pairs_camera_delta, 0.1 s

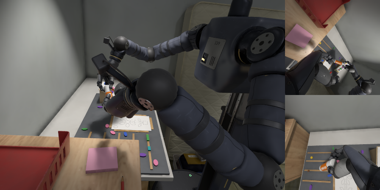R -162 -34 768, 20 94 -27, -89 29 34, 22, tips 16 30 123, 24 65 125, 6 69 125, -10 42 56, -22 42 51. L -76 -16 488, -15 -41 90, 57 -78 -26, 50, tips 15 -15 124, 24 -79 125, 7 -79 125, -10 -40 66, -21 -39 59. Base. Camera 531, 9 -91 -40

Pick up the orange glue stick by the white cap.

R: position x=+10 y=-7 z=-24 rotation rx=-6.8 ry=+4.1 rz=-2.8 grip=-15 thumb thumb_x=+2 thumb_y=+30 thumb_z=-13 index index_x=-2 index_y=-14 index_z=-5 middle middle_x=-1 middle_y=-17 middle_z=-7 ring ring_x=+0 ring_y=+0 ring_z=+0 little little_x=+0 little_y=+0 little_z=+0 | L: position x=+0 y=+0 z=+0 grip=+1 thumb thumb_x=+0 thumb_y=+0 thumb_z=+0 index index_x=+0 index_y=+0 index_z=+0 middle middle_x=+0 middle_y=+0 middle_z=+0 ring ring_x=+0 ring_y=+0 ring_z=+0 little little_x=+0 little_y=+0 little_z=+0 | base forward=+0 left=+0 turn_left=+0.0
